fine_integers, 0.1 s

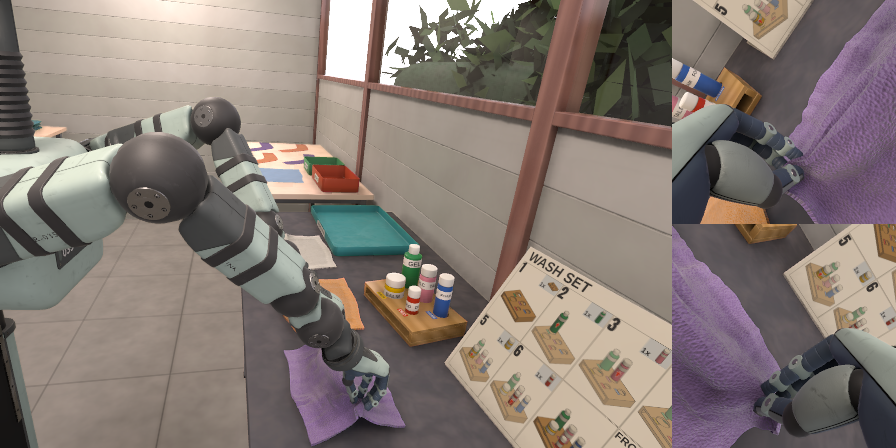R 611 -136 65, 0 0 -100, 94 35 0, 1, tips 14 27 104, 18 41 105, 3 41 106, -11 39 102. L 567 40 58, 0 0 -100, -99 -10 0, 1, tips 12 -37 102, 18 -51 106, 3 -51 105, -11 -44 102. Base. Camera 468 -689 578, 13 93 -34, 99 -10 8
61141,-13644,6529,-17897,-25805,-59,148,1427,2718,10430,1804,4105,10518,349,4147,10615,-1056,3854,10248,56701,4011,5834,23339,-21012,-13,113,1184,-3713,10171,1826,-5059,10598,298,-5113,10473,-1094,-4399,10231,0,0,0

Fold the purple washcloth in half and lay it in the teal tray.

60722,-13312,11264,-18228,-25561,-54,0,1929,6902,7914,1392,1540,8928,469,2699,9761,-1054,3845,10246,56557,4258,10080,23491,-20780,-152,0,1811,-6790,8133,1626,-2270,9196,396,-3912,9933,-1086,-4420,10214,7,13,-1
